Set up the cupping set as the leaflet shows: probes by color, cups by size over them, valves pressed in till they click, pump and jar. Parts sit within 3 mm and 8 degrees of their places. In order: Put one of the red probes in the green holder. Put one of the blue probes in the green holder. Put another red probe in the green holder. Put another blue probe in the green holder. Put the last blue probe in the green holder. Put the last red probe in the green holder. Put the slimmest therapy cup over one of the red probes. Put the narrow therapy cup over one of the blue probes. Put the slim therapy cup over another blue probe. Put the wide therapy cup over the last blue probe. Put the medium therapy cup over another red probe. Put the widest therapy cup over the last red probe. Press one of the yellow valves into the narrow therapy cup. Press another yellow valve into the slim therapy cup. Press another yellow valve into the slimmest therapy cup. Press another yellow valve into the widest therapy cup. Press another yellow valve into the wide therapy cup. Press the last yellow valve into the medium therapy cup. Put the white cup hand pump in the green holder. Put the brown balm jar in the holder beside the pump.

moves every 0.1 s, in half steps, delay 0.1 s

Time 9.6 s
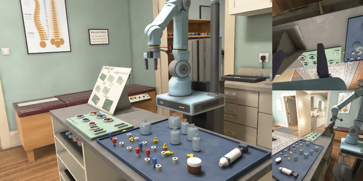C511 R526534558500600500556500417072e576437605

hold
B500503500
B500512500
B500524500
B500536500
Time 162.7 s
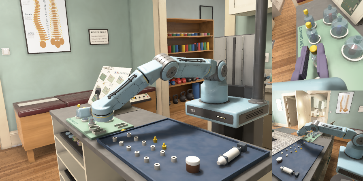C511 R442575512460524589591500541024e531524489

R500500500
R503498501
R505492502
R508480499495500498500
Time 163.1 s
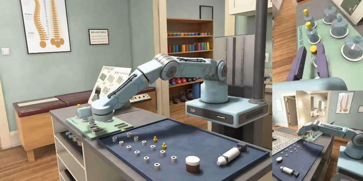C511 R442575512460524589591500541024e531524489

R515470494487498494500
R542470481471494486500
R570480465457492479507
R592492454446492474500
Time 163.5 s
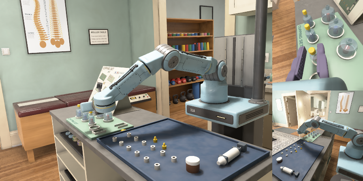C511 R447570510460536584590500543024e534510490

R599508451442490467500e530370563
R601526451439490466500
R595542453441490466500
R582554456446490468500
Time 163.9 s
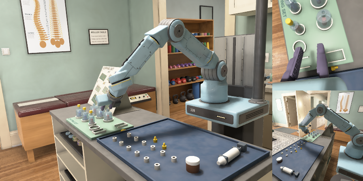C511 R470573498468578554586500551031e541480505

R566554465453492469500
R549544476464496476500
R533532485474498483500
R516518491485498491500
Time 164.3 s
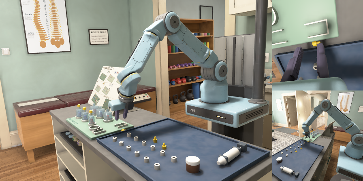C511 R482582492482594528583500555031e539477513

hold
R502504499
hold
hold
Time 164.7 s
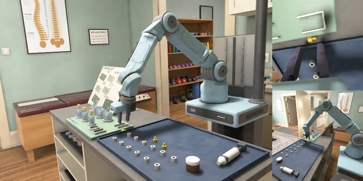C511 R484584491486597521583500556031e537477516

hold
R497512499500498500500
R496526500500496500500
R494540500500494500500
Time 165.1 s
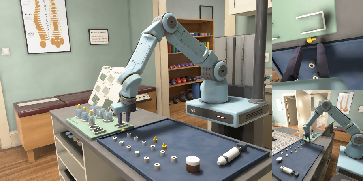C511 R484586491485597521582500557031e537478516

R494546502500492500500
R494540502
R495528504
R495518504
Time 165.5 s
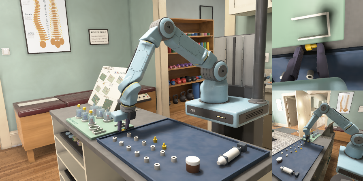C511 R483594491484597521580500560031e533483514

R493520503500498500478
hold
hold
hold
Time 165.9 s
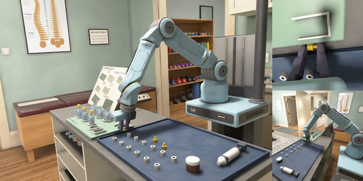C511 R483594491484596521580500561016e533483514

hold
hold
R493518503498500501496
R494510502498504501500
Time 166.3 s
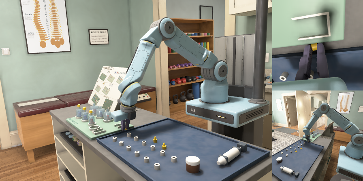C511 R483594491484596521580500560012e533483514

R494498502498508501500
R500482500500522500500
R510470494500540500500
R533472480500556500500
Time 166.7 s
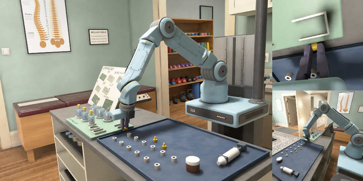C511 R483591491487597522587500550011e534483514

R555484465500568500500
R567492458502576499500
R569498457502578499500
R567502458502576499500
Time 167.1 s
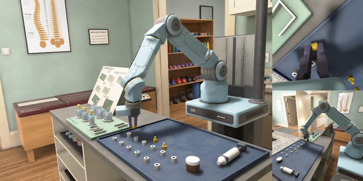C511 R497588482501597526600500492011e540480506

R565502459499576498500
R558502462499570498500
R549506467500562500500
R536514477500550500500
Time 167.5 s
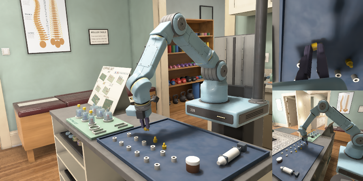C511 R508589475513597522585500448011e544480501

R518520486500536500500
R507524495499522498500
R501522497499512498500
R502518499
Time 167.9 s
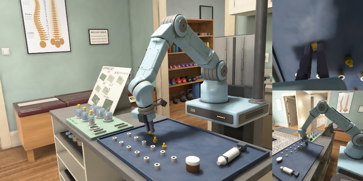C511 R512592472518597518570500429011e544482499

hold
hold
R504508499
R502502499499500498510
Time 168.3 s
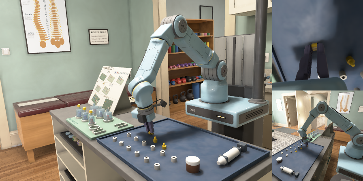C511 R511593472518597518569500428011e544483499

R502500499500500500508
hold
hold
hold
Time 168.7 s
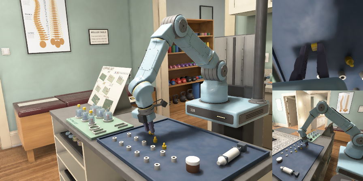C511 R512592472518597518569500428019e544482499

R502498499
R503494497500498500500
R501490497500492500500
R500488500500484500500
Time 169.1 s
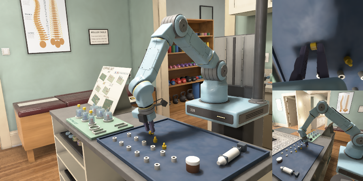C511 R512591471518597519571500430019e545482499

R501488504498466501500
R503490503498450501500
R502490506498434501500
R502488506498422501504
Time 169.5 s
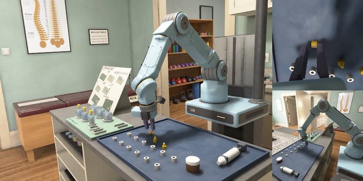C511 R512589472510597522591500459019e547479500

R501486508496418501500
R500486506496416501500
R500488506497416499500
R502494506497418499500
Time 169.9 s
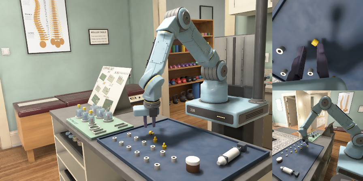C511 R513586474496597522598500520023e549474503

R500498504497428499500
R498498505497440499500
R499500503498452501500
R498500501498464501500
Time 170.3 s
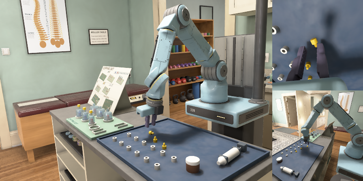C511 R512586475487598516578500563023e549471507

R500500500500480500500
hold
hold
hold
hold
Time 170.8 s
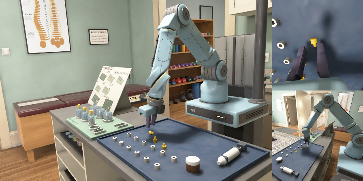C511 R512586475485598515572500570023e549470507

R498506501488500487500
R497512503475500476500
R493520509464502465500e426524588
R493522505457502457500e416540603
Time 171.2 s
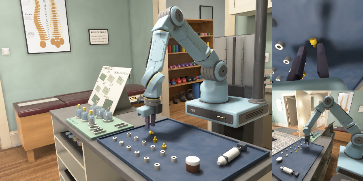C511 R512588475501600500572500570023e539473519

R493522503458500459500e416554607
R494518502462500464500
R499516498472500474500
R500516494483502485500
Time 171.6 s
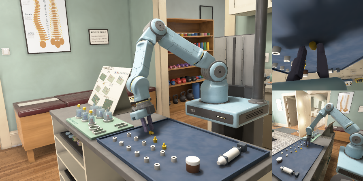C511 R511592476524594475572500570023e527482535

R503512492
R500508496497500497477
hold
hold
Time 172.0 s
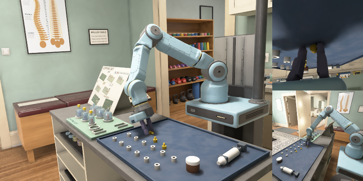C511 R511594475529591470572500570015e522488540

R500500500
hold
hold
R500498500
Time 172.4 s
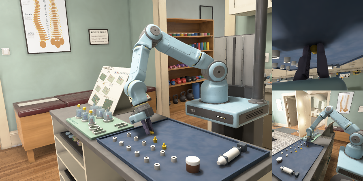C511 R511594475529591470572500569014e522488540

R494484507504500505500
R485464517510500509500
R470448533518498519500
R453438554526496526500
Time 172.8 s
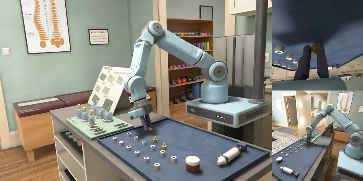C511 R509589477524594475572500569014e524484539

R444430564530494531500
R436428571532494532500
R430440578533494534500
R426454584533496534500
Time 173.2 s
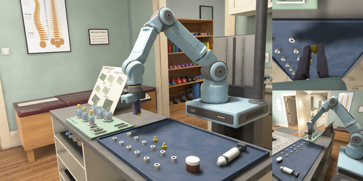C511 R496574492502600497569501572014e537469536

R423474587533496534500
R419490589531494535500
R416498592532494537500
R419500593532494537500
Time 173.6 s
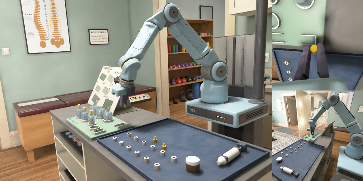C511 R477569513474594523566500575014e543465530

R418500591532494537500
R418502591530494537500
R418502591530496537500
R418500591530496537500
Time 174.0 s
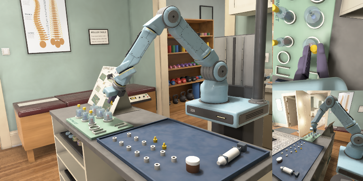C511 R462569531452579539564500577014e542468524

R424500584527494534500
R432500577526494533500e471558456
R435500574523494532500
R437502568523496530500
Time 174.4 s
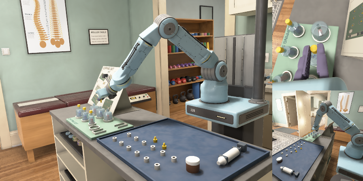C511 R445569550432553551560500580014e535482512

R447506560519496525500
R463514541511496517500
R478516526506498509500
hold
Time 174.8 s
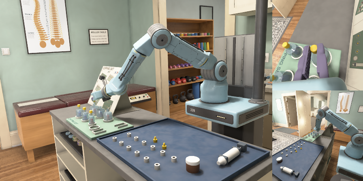C511 R437570560425539554559501581014e529490513

R499504503
hold
hold
hold
hold
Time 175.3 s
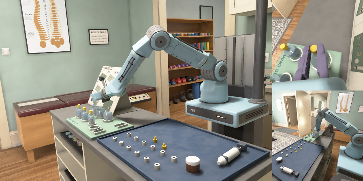C511 R436571560425538554559500581014e528492514

R501502497502500499500
R500506496
R500508496
R500510500
R500512500
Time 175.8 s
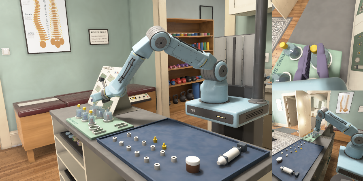C511 R436572560425538554559500581014e528493513

R500510500
R500508500500500500500
hold
hold
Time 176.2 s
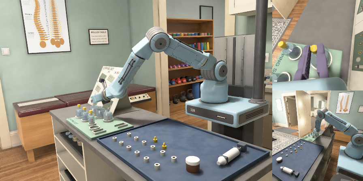C511 R436574560425537555559500581014e527494513

hold
R500510500
R500514500
R500516500
R498518501
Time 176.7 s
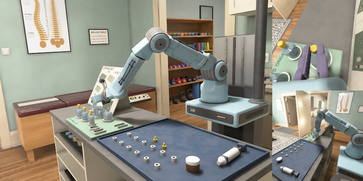C511 R436574560425537555559500581014e527495513

R498518501
hold
hold
R501506502
R501502502499500498510
